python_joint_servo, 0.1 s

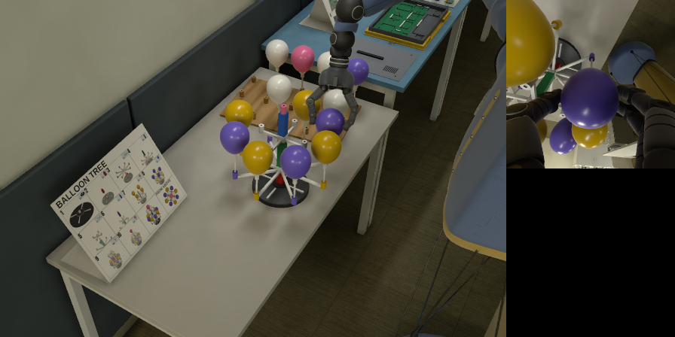R joints 90 72 -106 121 -60 11 -50, 568 -332 1001, -6 42 -91, -99 -15 0, 87, tips 0 -57 176, 15 52 178, -15 52 178. Torso joints 843. Base. Camera 218 1142 2138, 29 -69 -67, -92 -39 -1
arm.servo_j([1.574, 1.251, -1.850, 2.109, -1.053, 0.193, -0.877])
arm.gripper.move(0.087)
arm.move_thumb(0.000, -0.057, 0.176)
arm.move_index(0.015, 0.052, 0.178)
arm.move_middle(-0.015, 0.052, 0.178)
torso.move(0.843)
base.move(0.000, 0.000, 0.000)

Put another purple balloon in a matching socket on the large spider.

arm.servo_j([1.589, 1.258, -1.836, 2.120, -1.074, 0.206, -0.866])
arm.gripper.move(0.092)
arm.move_thumb(0.000, -0.060, 0.176)
arm.move_index(0.015, 0.055, 0.178)
arm.move_middle(-0.015, 0.055, 0.178)
